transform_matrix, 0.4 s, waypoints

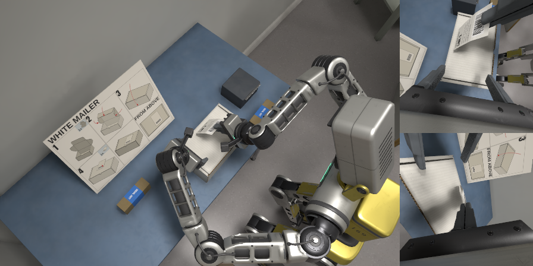R 484 61 199, 70 -7 -71, 71 -6 70, 0. L 513 166 155, -2 -58 -82, -99 9 -5, 95. Base. Camera 289 503 1217, 21 -35 -91, -82 -57 3
right matrix: 0.091 0.708 0.701 0.484 0.996 -0.063 -0.066 0.061 -0.002 0.704 -0.710 0.199; gripper: 0.000
left matrix: -0.101 -0.995 -0.015 0.513 -0.813 0.092 -0.575 0.166 0.574 -0.046 -0.818 0.155; gripper: 0.095
base: 0.000 0.000 0.000

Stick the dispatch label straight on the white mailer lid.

right matrix: 0.077 0.708 0.702 0.484 0.997 -0.053 -0.056 0.061 -0.002 0.704 -0.710 0.180
left matrix: -0.101 -0.995 -0.015 0.515 -0.813 0.092 -0.575 0.159 0.574 -0.046 -0.818 0.154; gripper: 0.014
